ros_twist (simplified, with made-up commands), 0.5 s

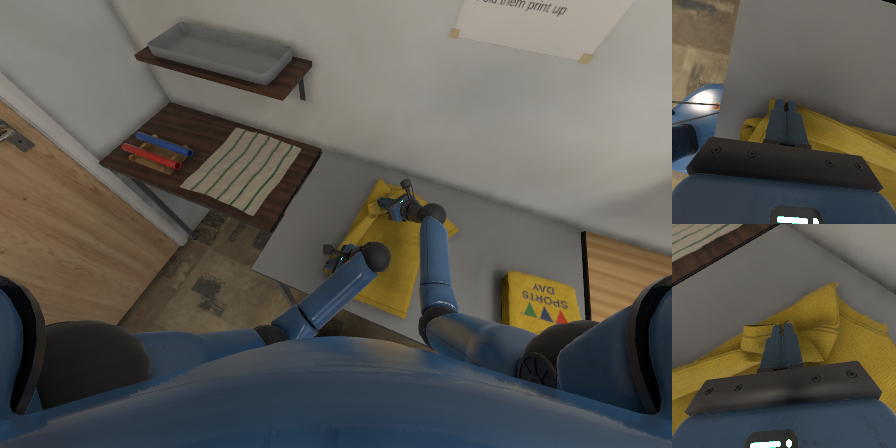R 631 -167 51, 63 51 -59, 63 -78 0, 4. L 393 18 44, 21 52 -83, 92 -38 0, 4. Base. Head 0 60. Camera 97 0 821, 50 0 -87, 0 -100 0

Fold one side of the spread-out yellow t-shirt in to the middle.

right_twist: {linear: {x: -0.003, y: -0.006, z: -0.005}, angular: {x: 0.01, y: -0.03, z: -0.03}}
right_gripper: {position: 0.000}
left_twist: {linear: {x: -0.001, y: -0.002, z: -0.002}, angular: {x: 0.01, y: -0.02, z: 0.01}}
left_gripper: {position: 0.006}
cmd_vel: {linear: {x: 0.000, y: 0.000}, angular: {z: 0.000}}
head: {pan: 0.00, tilt: 0.00}
